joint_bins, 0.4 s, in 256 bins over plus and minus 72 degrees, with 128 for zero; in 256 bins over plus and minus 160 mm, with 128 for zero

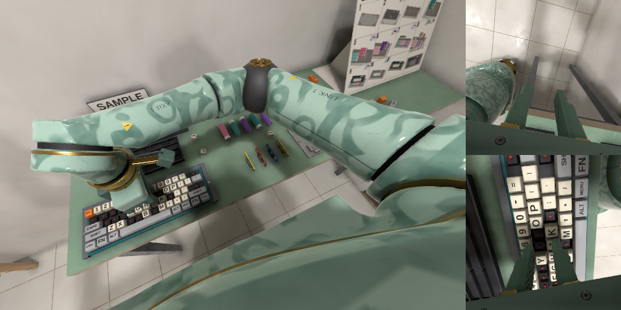R joints 90 -6 -86 99 -143 120 145, 361 107 53, 0 0 -100, -99 -13 0, 23. L joints -20 74 48 127 142 -140 -8, 340 453 121, 0 0 -100, 100 1 0, 30. Torso joints 224. Base. Head -24 60. Camera 178 -26 440, 46 -20 -87, -40 -92 0

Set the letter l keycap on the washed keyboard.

139 160 121 143 146 112 50 53 128 128 129 128 129 127 128 70 127 128 128 128 128 128
